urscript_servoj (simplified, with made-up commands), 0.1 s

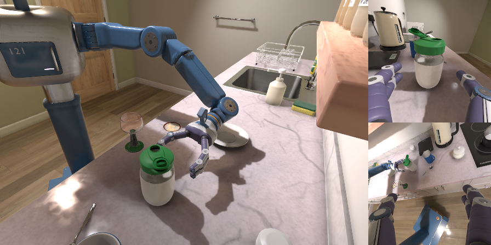R joints 172 16 89 23 -62 51, 575 -194 391, 36 56 -75, 51 -79 -34, 126, tips 0 -75 146, 12 74 147, -12 74 147. L joints 102 35 47 70 -86 -38, 687 343 85, 43 -88 -20, -90 -43 0, 109, tips 0 63 146, 12 -63 147, -12 -63 147. Torso joints 753. Camera 1032 200 425, -77 36 -53, 40 91 4
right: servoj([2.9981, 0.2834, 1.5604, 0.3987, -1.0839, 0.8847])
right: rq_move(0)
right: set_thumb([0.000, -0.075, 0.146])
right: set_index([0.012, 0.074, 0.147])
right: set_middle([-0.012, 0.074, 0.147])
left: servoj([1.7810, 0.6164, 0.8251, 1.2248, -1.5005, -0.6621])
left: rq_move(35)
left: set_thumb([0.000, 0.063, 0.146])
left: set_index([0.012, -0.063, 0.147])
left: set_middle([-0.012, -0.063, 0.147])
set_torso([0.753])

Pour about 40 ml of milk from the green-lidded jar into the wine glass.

left: servoj([1.7491, 0.5561, 0.8254, 1.2879, -1.4608, -0.6806])
left: rq_move(53)
left: set_thumb([0.000, 0.059, 0.145])
left: set_index([0.012, -0.059, 0.146])
left: set_middle([-0.012, -0.059, 0.146])
